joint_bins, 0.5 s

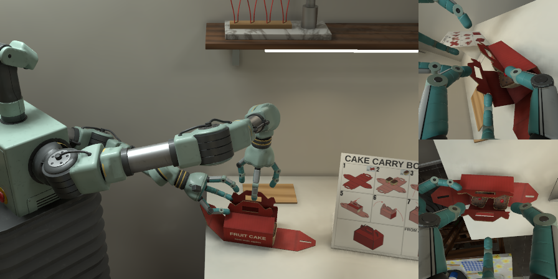R joints 108 45 -120 69 -98 95 -105, 577 -386 194, -2 4 -100, 9 -99 -4, 92, tips 0 -54 146, 46 27 147, -47 27 147. L joints 59 -7 -86 79 16 -42 129, 537 -314 128, 54 -77 -34, -80 -36 -47, 68, tips 0 43 146, 36 -21 146, -36 -21 146. Torso joints 438. Base. Camera -477 -1259 1102, 61 63 -48, 71 -70 0

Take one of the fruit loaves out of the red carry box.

128 130 130 139 124 126 166 165 128 128 128 128 128 128 128 128 128 112 153 136 192 128 68 148 129 128 131 128 131 127 128 125 126 128 128 128 128 128
